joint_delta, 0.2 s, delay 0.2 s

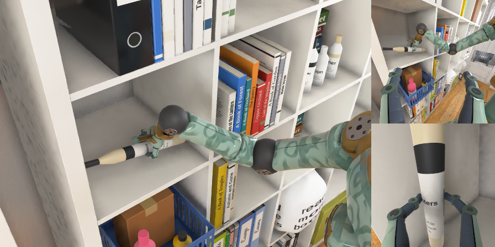R joints 41 27 -13 89 10 -96 55, 509 -306 62, 49 -32 -81, 49 -67 56, 26, tips 0 -19 96, 0 19 97. L joints 24 32 -6 104 -62 81 -148, 362 96 149, -3 -100 -7, -100 3 1, 83, tips 0 50 96, 0 -49 97. Torso joints 581. Camera 303 435 740, 11 -78 -62, -99 -13 0

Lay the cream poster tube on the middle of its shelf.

R660472433153473609396485t500514496i500481493 L499500501501500500500500
